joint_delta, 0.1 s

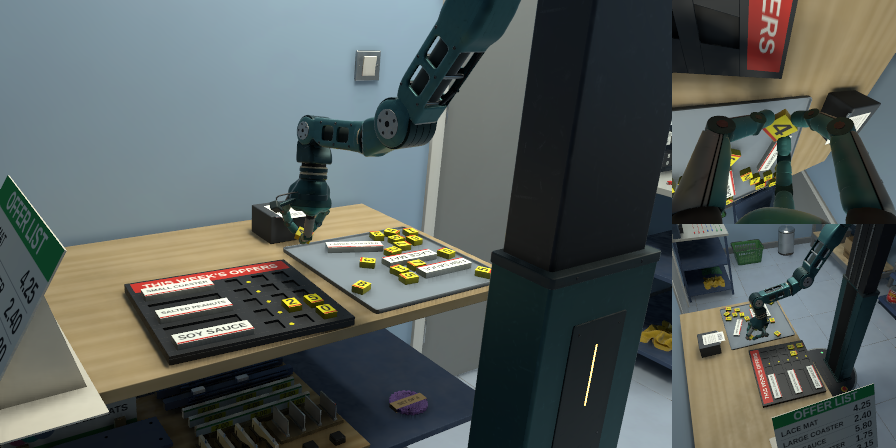R joints -7 26 57 9 -93 28, 563 50 871, 45 -12 -88, 82 -35 46, 26, tips 0 -22 152, 16 9 152, -21 12 152. Torso joints 827. Base. Camera -674 781 1377, 79 -52 -32, -54 -84 5

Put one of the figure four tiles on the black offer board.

R441464556586515679485t499511495i497499499m511487493 B500500500
